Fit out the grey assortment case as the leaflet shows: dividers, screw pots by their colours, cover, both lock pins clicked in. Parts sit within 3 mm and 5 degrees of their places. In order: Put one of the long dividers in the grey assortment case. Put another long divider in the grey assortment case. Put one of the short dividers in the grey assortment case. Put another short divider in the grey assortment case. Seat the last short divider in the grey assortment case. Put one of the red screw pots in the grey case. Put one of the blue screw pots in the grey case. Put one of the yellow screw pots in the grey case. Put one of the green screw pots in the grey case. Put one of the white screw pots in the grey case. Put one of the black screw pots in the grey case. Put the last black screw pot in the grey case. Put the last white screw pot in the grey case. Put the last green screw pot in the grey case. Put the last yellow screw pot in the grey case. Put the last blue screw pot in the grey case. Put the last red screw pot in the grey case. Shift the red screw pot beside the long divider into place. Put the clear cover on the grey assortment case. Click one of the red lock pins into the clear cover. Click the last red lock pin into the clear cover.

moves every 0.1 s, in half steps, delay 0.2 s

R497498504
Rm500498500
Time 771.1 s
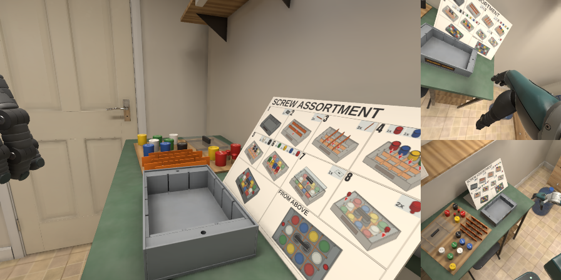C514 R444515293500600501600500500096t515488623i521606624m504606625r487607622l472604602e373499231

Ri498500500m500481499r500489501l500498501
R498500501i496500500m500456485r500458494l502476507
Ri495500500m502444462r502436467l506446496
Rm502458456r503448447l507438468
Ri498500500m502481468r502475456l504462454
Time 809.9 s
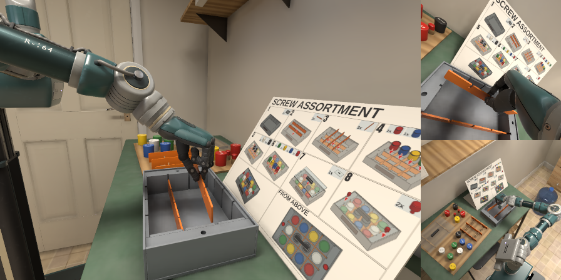C514 R496543353516599501597484516000t516540624i516552625m506545562r490543556l478542551e396474307

Rt500509498
hold
R498498501495496503500
R498498501490490503500
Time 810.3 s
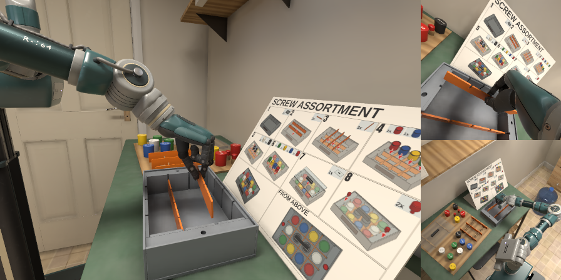C514 R496543353516599501597484516000t515540625i516552625m506545562r490543556l478542551e395474307

R497500504488488504500e504508500
R496500502490490503500
R498502501494494501500
R498506501496498502500
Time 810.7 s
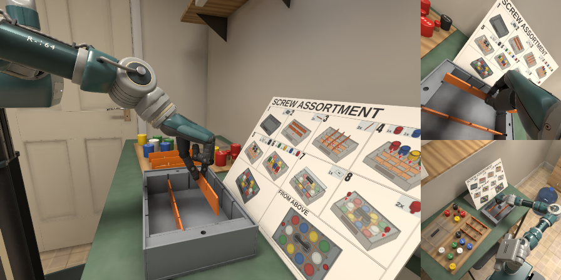C514 R496543353514599495596488524000t515540625i516553625m506545562r490543556l478542551e397475308

R496506502
R496504502
R496504502
R499506503
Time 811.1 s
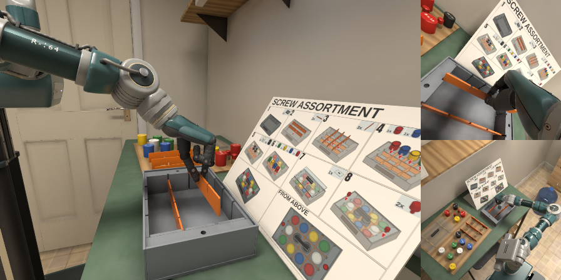C514 R496544352513599494596489525000t515540625i516553625m506545562r490543556l478542551e397475308

R499506503499502498500
R499504503
R496504506
R496504506
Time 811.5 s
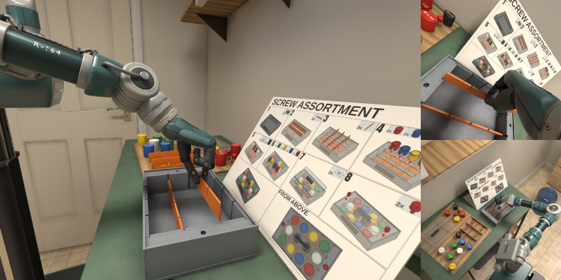C514 R496546353513599493596489524000t515540625i516553625m506545562r490543556l478542551e398475308

R496506505503498501500
R498504501
R498504501503498501500
R498504501
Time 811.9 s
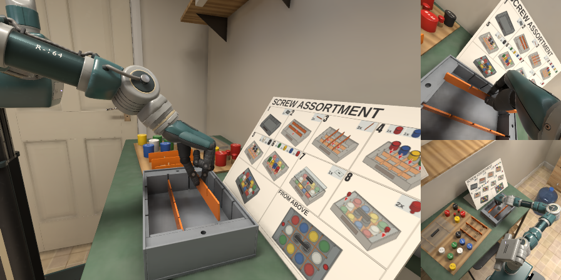C514 R496547353513599495596489524000t515540625i516553625m506545562r490543556l478542551e398475308

R499508498503500501500
R498512496505500502500
hold
hold
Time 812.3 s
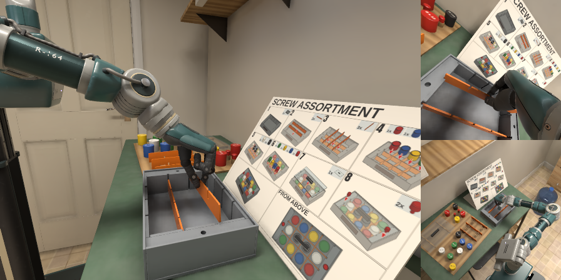C514 R496549353512599497596489525000t515540625i516553625m506545562r490543556l478542551e399476308

hold
R496486502
R496474502
R496466502
R498468501
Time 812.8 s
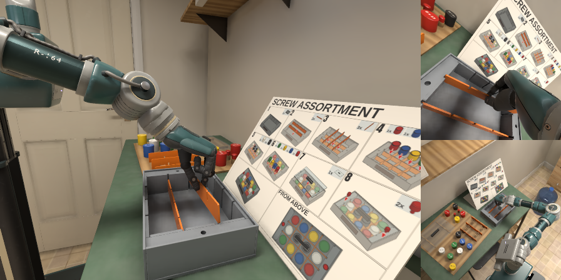C514 R496548353512599498596489525000t515540625i516553625m506545562r490543556l478542551e398475308

R498480501
hold
hold
R496496502496504505500
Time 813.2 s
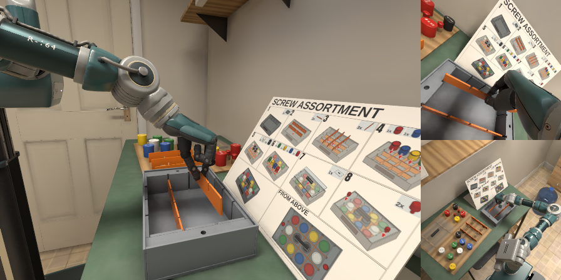C514 R496543352512599498596489525000t515540625i516553625m506545562r490543556l478542551e397474308

R495496503492508511500
R496500505
R498504501
R497506499
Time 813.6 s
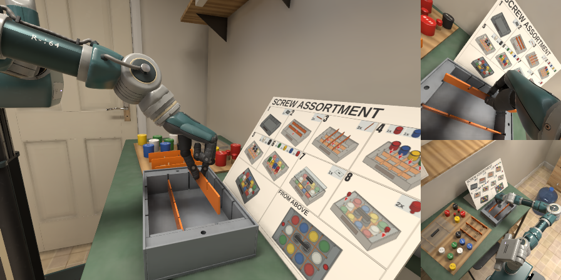C514 R496543353507600494597494522000t515540625i516553625m506545562r490543556l478542551e399475308

R498504501
R497504504500502500500
R499506503
R499506503497502499500
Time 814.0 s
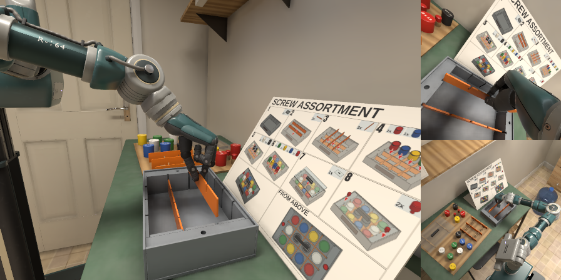C514 R496544352507600494598494521000t515540625i516553625m506545562r490543556l478542551e399475308

R499504503
R496504505t501510496i501492497
R494506505502500499500
R496506505503498501500
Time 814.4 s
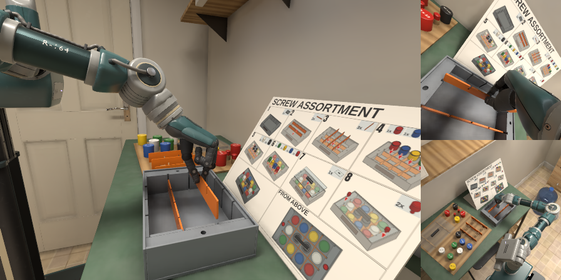C514 R496545353507599493598495520000t515540625i516553625m506545562r490543556l478542551e400476309

R498504501
R500504500503498501500
R498506501
R497508499503500501500
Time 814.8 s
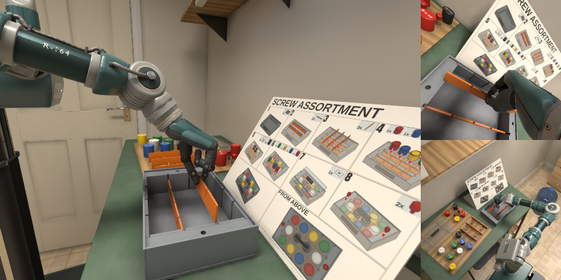C514 R496547353507600494598495521000t515540624i516553626m506545562r490543556l478542551e400476309

R498510496504500500500
hold
hold
hold
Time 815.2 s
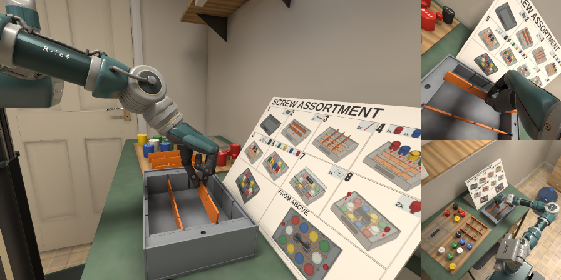C514 R496549353506600497598495521000t515540624i516553626m506545562r490543556l478542551e400476309

R495512503501500497500
R495528503501502493500
R495538503
R496538502501500497500
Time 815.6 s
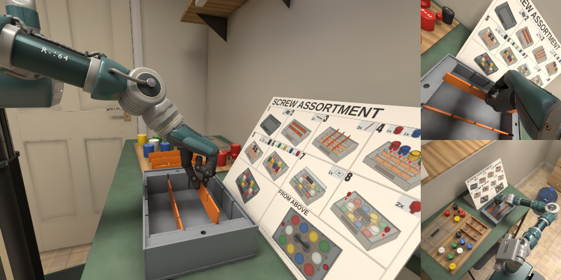C514 R496550353507600498597493521000t515540624i516553626m506545562r490543556l478542551e401476309

R498534501
R499528503
R497516504
hold
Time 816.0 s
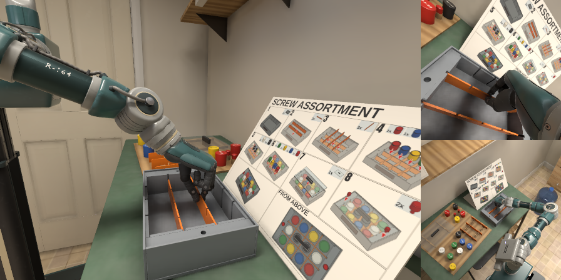C514 R496558353509600498597491521000t515540624i516553626m506545562r490543556l478542551e403477309

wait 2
Rt501505499i501496499
Rt500501500i500501500
Rt500499500
Rt500498500i500502500
Rt500498500
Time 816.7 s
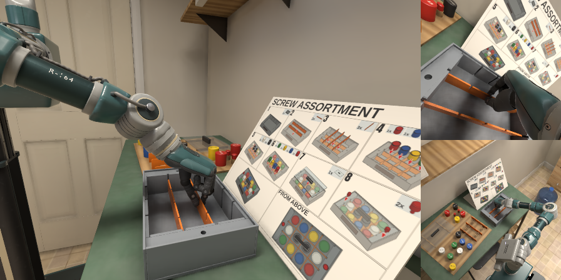C514 R496559353509600498597491521000t515539625i516554626m506545562r490543556l478542551e403477310

Rt500497500i499503500
Rt500495500i499505500m500499504r500500503l500498503
Rt500496500r500499504
Rm500499508r500498507l501498506
